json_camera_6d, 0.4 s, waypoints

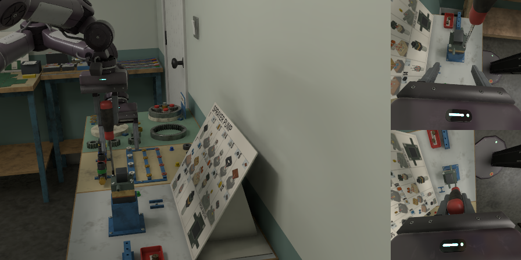R -221 -28 1155, 3 95 32, -99 6 -10, 29. L -208 47 1271, 13 96 -26, -98 9 -16, 78. Base. Camera 646, -3 -94 -33
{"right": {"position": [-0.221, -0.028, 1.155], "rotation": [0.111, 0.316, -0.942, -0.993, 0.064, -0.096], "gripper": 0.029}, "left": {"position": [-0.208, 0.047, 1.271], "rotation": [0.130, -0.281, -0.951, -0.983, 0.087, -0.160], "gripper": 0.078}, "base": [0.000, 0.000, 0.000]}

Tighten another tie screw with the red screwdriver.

{"right": {"position": [-0.220, -0.030, 1.155], "rotation": [-0.481, 0.297, -0.825, -0.877, -0.137, 0.462], "gripper": 0.000}, "left": {"position": [-0.207, 0.047, 1.271], "rotation": [0.130, -0.281, -0.951, -0.983, 0.086, -0.160], "gripper": 0.078}, "base": [0.000, 0.000, 0.000]}
